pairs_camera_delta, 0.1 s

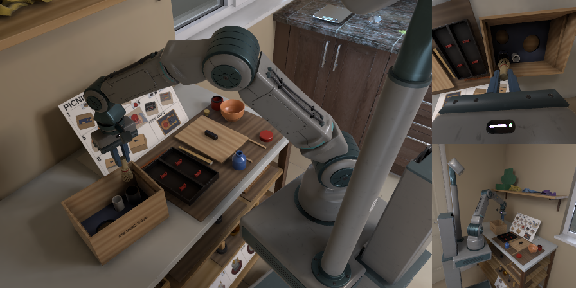R -268 45 977, 2 74 68, -73 48 -50, 17. Base. Camera 892, -3 -73 -68

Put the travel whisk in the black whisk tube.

position x=+2 y=+28 z=+27 rotation rx=+0.0 ry=-0.1 rz=+0.2 grip=-17 | base forward=+0 left=+0 turn_left=+0.0
